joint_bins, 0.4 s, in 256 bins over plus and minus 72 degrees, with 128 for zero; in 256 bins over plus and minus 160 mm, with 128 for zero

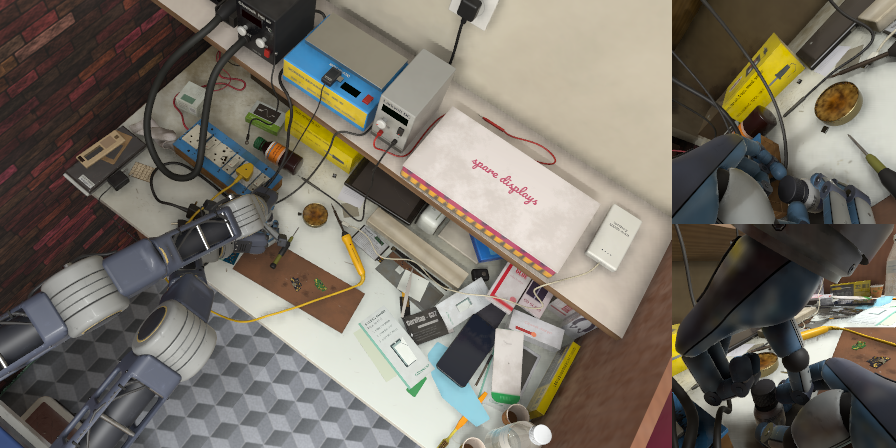R joints 4 75 37 79 47 -68 20, 913 -35 16, 83 18 -53, 21 -98 1, 20, tips 13 24 104, 20 57 105, 6 56 105, -8 36 47. L joints -24 68 -18 53 -12 30 48, 922 -31 35, 0 0 -100, -96 -29 0, 16, tips 13 -18 91, 14 -57 91, 5 -36 56, -9 -34 50. Torso joints 469. Camera 467 -397 1248, 40 17 -90, 59 -80 11

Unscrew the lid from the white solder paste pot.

128 128 128 128 128 128 128 14 128 128 128 128 128 128 128 128 128 128 128 128 141 124 150 134 124 115 95 52 128 128 128 128 128 128 128 128 132 128 128 131 128
